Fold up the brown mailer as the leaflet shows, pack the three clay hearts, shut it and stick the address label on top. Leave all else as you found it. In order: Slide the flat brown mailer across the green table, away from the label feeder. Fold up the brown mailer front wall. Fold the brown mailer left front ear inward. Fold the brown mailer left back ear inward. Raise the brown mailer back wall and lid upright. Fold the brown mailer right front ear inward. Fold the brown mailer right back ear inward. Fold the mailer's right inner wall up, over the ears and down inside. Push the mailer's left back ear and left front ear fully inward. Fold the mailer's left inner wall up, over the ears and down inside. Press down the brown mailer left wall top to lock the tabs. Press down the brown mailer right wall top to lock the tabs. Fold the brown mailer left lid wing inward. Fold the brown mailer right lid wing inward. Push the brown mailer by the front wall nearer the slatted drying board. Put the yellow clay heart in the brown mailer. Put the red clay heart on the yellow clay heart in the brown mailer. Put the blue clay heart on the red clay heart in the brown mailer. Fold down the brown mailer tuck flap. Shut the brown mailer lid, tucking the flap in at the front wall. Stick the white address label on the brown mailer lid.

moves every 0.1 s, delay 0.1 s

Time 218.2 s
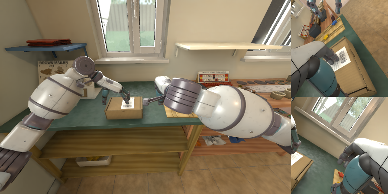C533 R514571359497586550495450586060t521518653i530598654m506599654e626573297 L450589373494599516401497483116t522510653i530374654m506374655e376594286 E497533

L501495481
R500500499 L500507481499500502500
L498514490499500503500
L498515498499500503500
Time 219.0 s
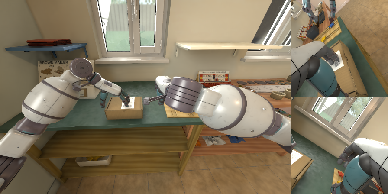C533 R514571359498586550495450586060t521518653i530598654m506599654e626574297 L451590367495599516401497483116t522510653i530374654m506374654e374596282 E497533

L502482501499500501500
L492472499
L478468495
L461469493
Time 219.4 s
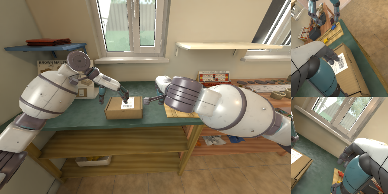C533 R514571359498586550495450586060t521518653i530598654m506599654e626573297 L447580366494599515401497483116t522510653i530374654m506374655e372591284 E497533

L448475491
L441478490500500500500
L439479489
L455485492
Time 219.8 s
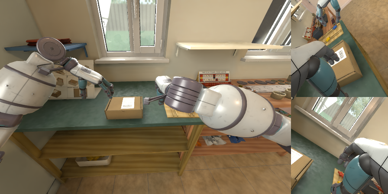C533 R514571359498586550495450586060t521518653i530598654m506599654e626574297 L424570361494599515401497483116t522510653i530374654m506374655e361585277 E497533

L479493496
hold
hold
hold
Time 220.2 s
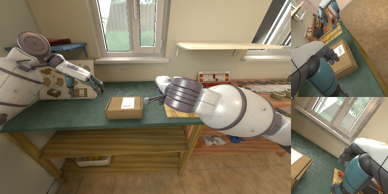C533 R514571359498586550495450586060t521518653i530598654m506599654e626573297 L419568360494599515401497484116t522510653i530374654m506374655e359584275 E497533

L499500500
R500499499
R500499498 L499500500
R501499498 L499500499
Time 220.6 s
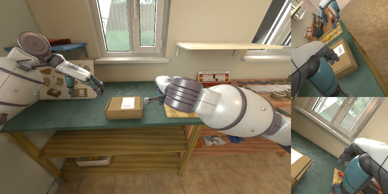C533 R514570359498586550495450586060t521518653i530598654m506599654e626573297 L419568360494599515401497483116t522510653i530374654m506374655e359583275 E497533

Le497497498
R500499499
hold
hold
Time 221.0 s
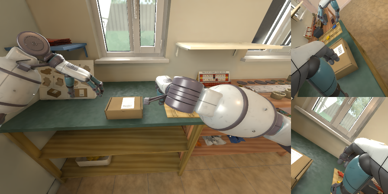C533 R514570359498586550495450586060t521518653i530598654m506599654e626573297 L418568360494599515401496483116t522510653i530374654m506374655e358583274 E497533

hold
hold
hold
hold
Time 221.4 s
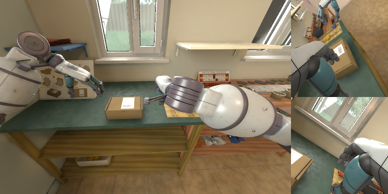C533 R514570359498586550495450586060t521518653i530598654m506599654e626573297 L418568360494599515401497483116t522510653i530374654m506374655e358583274 E497533

hold
hold
hold
hold
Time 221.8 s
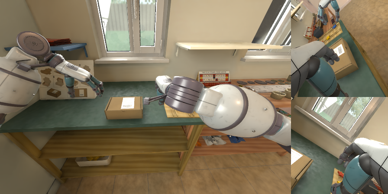C533 R514570359498586550495450586060t521518653i530598654m506599654e626573297 L418568360494599515401497483116t522510653i530374654m506374655e358583274 E497533

done
